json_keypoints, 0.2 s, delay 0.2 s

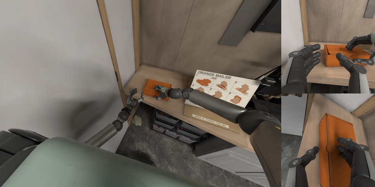R 687 26 86, 48 56 -67, 84 -6 54, 49, tips 0 -34 145, 23 33 146, 0 33 147, -23 39 146. L 617 169 120, 98 -20 5, -21 -98 0, 42, tips 0 31 145, 23 -29 146, 0 -29 147, -23 -29 146. Base. Camera 127 20 719, 62 17 -77, 26 -97 0
{"right": {"points": [628.8, -41.1, 167.1, 657.6, 28.4, 67.5, 715.5, 24.0, 105.2], "thumb": [0.0, -34.4, 144.5], "index": [23.0, 33.3, 146.5], "middle": [0.0, 32.5, 146.7], "ring": [-23.0, 39.0, 145.6]}, "left": {"points": [500.0, 194.1, 113.2, 610.9, 139.0, 119.6, 623.7, 200.0, 119.7], "thumb": [0.0, 30.9, 144.6], "index": [23.0, -29.4, 146.2], "middle": [0.0, -29.1, 146.6], "ring": [-23.0, -29.4, 146.4]}, "base": [0.0, 0.0, 0.000]}

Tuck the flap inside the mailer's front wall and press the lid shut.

{"right": {"points": [630.3, -41.8, 155.9, 651.0, 28.0, 51.4, 723.0, 22.6, 96.9], "thumb": [0.0, -41.6, 144.5], "index": [23.0, 40.3, 146.5], "middle": [0.0, 40.5, 146.7], "ring": [-23.0, 41.0, 146.6]}, "left": {"points": [501.9, 194.4, 112.2, 612.7, 139.2, 118.4, 625.6, 200.4, 118.5], "thumb": [0.0, 30.4, 144.6], "index": [23.0, -29.5, 146.2], "middle": [0.0, -29.5, 146.5], "ring": [-23.0, -29.8, 146.3]}, "base": [-0.2, 0.0, 0.000]}
